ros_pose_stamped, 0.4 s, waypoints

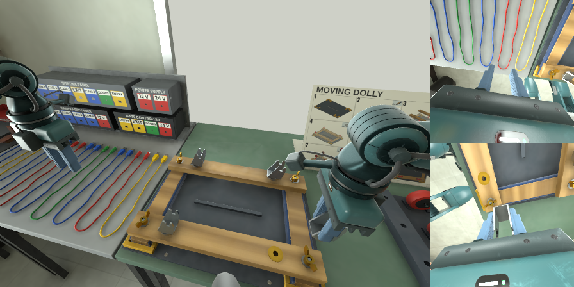R 310 -195 135, 0 0 -100, 99 -17 0, 33. L 419 380 166, 0 1 -100, -25 -97 -1, 34. Base. Camera 117 4 468, 80 4 -60, 5 -100 0
right_pose: {position: {x: 0.3100, y: -0.1951, z: 0.1347}, orientation: {x: -0.765, y: -0.644, z: 0.001, w: 0.001}}
right_gripper: {position: 0.0326}
left_pose: {position: {x: 0.4186, y: 0.3804, z: 0.1657}, orientation: {x: -0.992, y: 0.128, z: -0.002, w: 0.003}}
left_gripper: {position: 0.0341}
base: {forward: 0.0000, left: 0.0000, turn_left: 0.000}

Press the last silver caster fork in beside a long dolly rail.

right_pose: {position: {x: 0.2923, y: -0.1219, z: 0.1107}, orientation: {x: -0.768, y: -0.640, z: 0.000, w: 0.000}}
right_gripper: {position: 0.0004}
left_pose: {position: {x: 0.4176, y: 0.3811, z: 0.1661}, orientation: {x: -0.991, y: 0.131, z: 0.004, w: -0.001}}
base: {forward: -0.0004, left: 0.0002, turn_left: -0.001}
